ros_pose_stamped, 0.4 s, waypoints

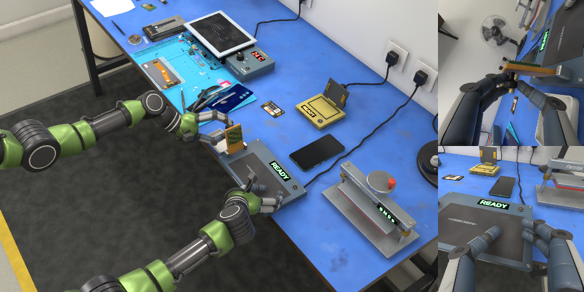R 894 -68 40, 88 11 -47, 20 -97 15, 36, tips 0 -27 146, 12 26 147, -12 26 147. L 911 160 92, 84 -54 -1, -18 -25 -95, 11, tips 0 16 145, 12 -13 146, -12 -10 146. Camera 317 -685 1148, 37 56 -74, 83 -55 0
right_pose: {position: {x: 0.8938, y: -0.0681, z: 0.0401}, orientation: {x: 0.847, y: 0.128, z: 0.516, w: 0.012}}
right_gripper: {position: 0.0356}
right_thumb: {thumb_x: 0.0000, thumb_y: -0.0271, thumb_z: 0.1457}
right_index: {index_x: 0.0115, index_y: 0.0256, index_z: 0.1467}
right_middle: {middle_x: -0.0115, middle_y: 0.0256, middle_z: 0.1468}
left_pose: {position: {x: 0.9111, y: 0.1605, z: 0.0915}, orientation: {x: -0.432, y: 0.566, z: -0.661, w: 0.237}}
left_gripper: {position: 0.0106}
left_thumb: {thumb_x: 0.0000, thumb_y: 0.0165, thumb_z: 0.1451}
left_index: {index_x: 0.0115, index_y: -0.0126, index_z: 0.1463}
left_middle: {middle_x: -0.0115, middle_y: -0.0098, middle_z: 0.1460}

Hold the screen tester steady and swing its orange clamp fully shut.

right_pose: {position: {x: 0.8935, y: -0.0683, z: 0.0347}, orientation: {x: 0.849, y: 0.128, z: 0.513, w: 0.011}}
right_gripper: {position: 0.0377}
right_thumb: {thumb_x: 0.0000, thumb_y: -0.0278, thumb_z: 0.1459}
right_index: {index_x: 0.0115, index_y: 0.0264, index_z: 0.1464}
right_middle: {middle_x: -0.0115, middle_y: 0.0271, middle_z: 0.1473}
left_pose: {position: {x: 0.9112, y: 0.1519, z: 0.0969}, orientation: {x: -0.400, y: 0.602, z: -0.632, w: 0.280}}
left_gripper: {position: 0.0000}
left_thumb: {thumb_x: 0.0000, thumb_y: 0.0100, thumb_z: 0.1431}
left_index: {index_x: 0.0115, index_y: -0.0061, index_z: 0.1444}
left_middle: {middle_x: -0.0115, middle_y: -0.0060, middle_z: 0.1444}
